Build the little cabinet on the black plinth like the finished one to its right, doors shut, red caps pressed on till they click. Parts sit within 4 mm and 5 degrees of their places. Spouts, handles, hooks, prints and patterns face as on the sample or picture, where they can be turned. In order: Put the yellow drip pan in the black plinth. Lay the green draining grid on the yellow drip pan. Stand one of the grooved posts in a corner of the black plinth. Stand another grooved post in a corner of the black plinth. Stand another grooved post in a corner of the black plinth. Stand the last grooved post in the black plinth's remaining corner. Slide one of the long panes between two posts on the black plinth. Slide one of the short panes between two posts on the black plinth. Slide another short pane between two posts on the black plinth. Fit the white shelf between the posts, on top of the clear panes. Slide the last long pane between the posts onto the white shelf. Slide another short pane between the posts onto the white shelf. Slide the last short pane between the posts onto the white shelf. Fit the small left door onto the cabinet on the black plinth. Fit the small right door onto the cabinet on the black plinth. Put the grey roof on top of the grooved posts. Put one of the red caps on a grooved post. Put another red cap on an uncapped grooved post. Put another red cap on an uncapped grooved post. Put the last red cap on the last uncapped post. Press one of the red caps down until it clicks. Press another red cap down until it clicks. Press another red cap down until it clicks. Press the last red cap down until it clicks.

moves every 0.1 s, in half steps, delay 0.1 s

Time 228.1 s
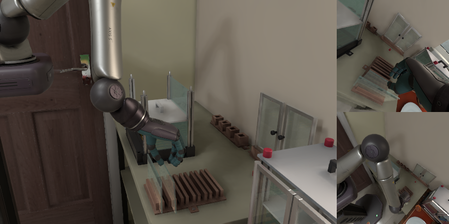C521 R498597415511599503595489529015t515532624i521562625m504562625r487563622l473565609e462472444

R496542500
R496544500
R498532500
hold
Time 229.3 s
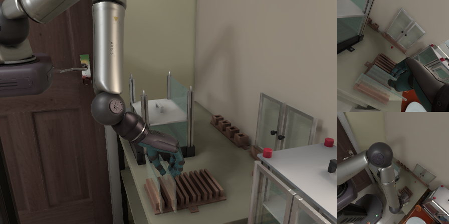C521 R498604415511599503595489529004t516539624i522559625m504558626r487558622l473569609e464478441

Rt500502499i499496500m500498499
Rt500503498i500497500m501497498
Ri500496499m501496497
Rt499504498i500495499m501496498
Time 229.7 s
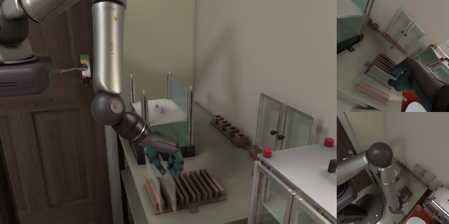C521 R498604415511599503595489529001t516540624i521556626m504556625r487557622l472569609e464478442

Rt499506497i500494498m500496498
Rt499509497i500494498m499497499
Rt500512497i500495498m499498500
Ri499497498m499499501
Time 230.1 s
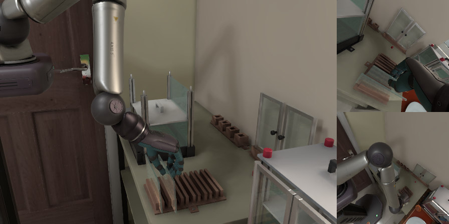C521 R498604415511599503595489529000t515539624i522554626m504555625r487557622l472569609e464478441

hold
hold
R498486502
R498470500
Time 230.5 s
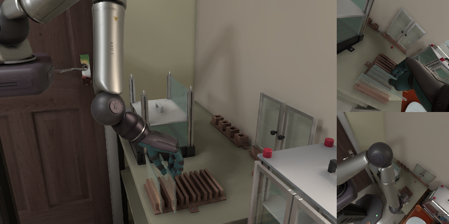C521 R498604415511599503595489529000t515542624i521556625m503556626r487557622l472569609e464478441

R498444500
R498422500e472440523
R498394500e456420528
R496372500502498500500e443404538
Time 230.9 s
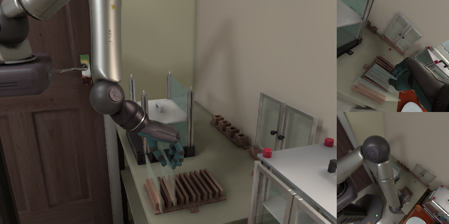C521 R498596415511599503595489529000t515542624i521556625m503556626r487557622l472569609e462473443

R496356502502496500500
R495352507500492500500
R495352513498482500500
R492354523498470500500
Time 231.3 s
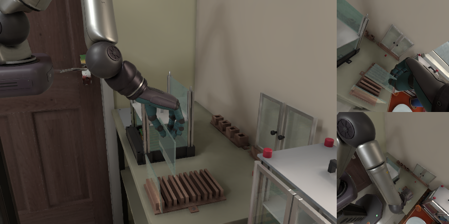C521 R498574415511599504594488531000t515542624i521556625m503556626r487557622l472569609e452457449

R492358539496460498500
R489366555496454498500
R485380574496450498500
R480394590496448498500
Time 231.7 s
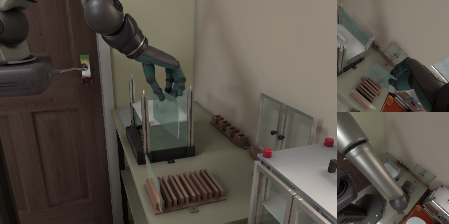C521 R497550423511599504584488553000t515542624i521556625m503556626r487557622l472569609e435442457

R478410607496448498500
R477426619498448498500
R476444627498448498500
R477458633498448498500
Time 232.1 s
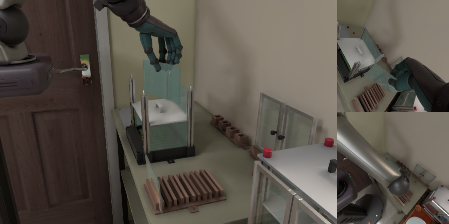C521 R494538438511599504568489573000t515542624i521556625m503556626r487557622l472569609e425436462

R475472637498448496500
R475480639498448496500
R475486641498448496500
R475488641498448496500
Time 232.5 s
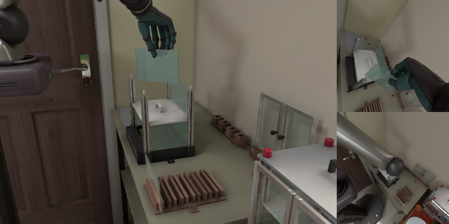C521 R490534460511599506544490589000t515542624i521556625m503556626r487557622l472569609e416432466

R475488641500448496500
R475488639499448494500
R475486639499448494500
R473488639499448494500
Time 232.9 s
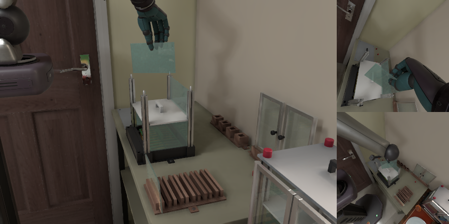C521 R487532483512599508517490598000t515542624i521556625m503556626r487557622l472569609e412431469

R473488639500448496500
R475488639502450496500
R475488635502452496500
R476492627502458496500
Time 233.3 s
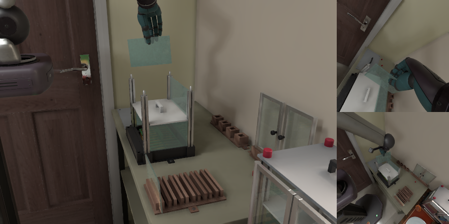C521 R483530505512599511489490599000t515542624i521556625m503556626r487557622l472569609e411431472

R478510609502468496500
R484530586502478498500
R489542553502486498500
R495542527
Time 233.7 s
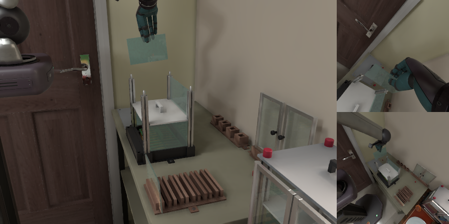C521 R480532522511598513471490595000t515542624i521556626m503556626r487557622l472569609e414433477

R497530508
hold
hold
R498500496
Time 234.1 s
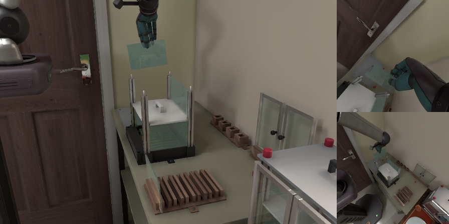C521 R479537525511598514469490595000t515542624i521556626m503556626r487557622l472569609e417435480

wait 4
R497498494
hold
hold
R500498496
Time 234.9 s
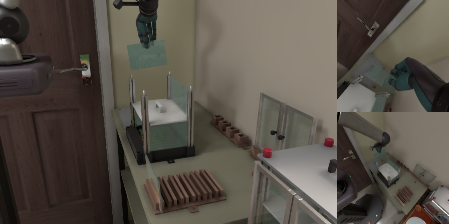C521 R479537524511598514469490595000t515542624i521556626m503556626r487557622l472569609e417435480

R500498496
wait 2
R500500496
R500504496502498498500
R502508496503496494500
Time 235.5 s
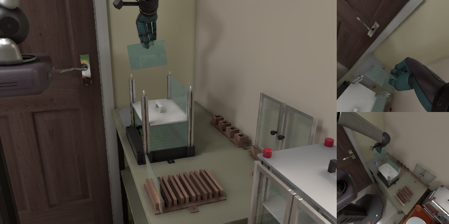C521 R479537524511598514469490595000t515542624i521556626m503556626r487557622l472569609e417435480

R504514498505494491500
R504518498
R502522498
R500522498
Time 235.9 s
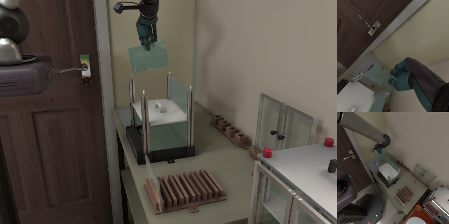C521 R480540524514598516467489594000t515542624i521556626m503556626r487557622l472569609e419435480

R498520496
hold
R498506496
hold
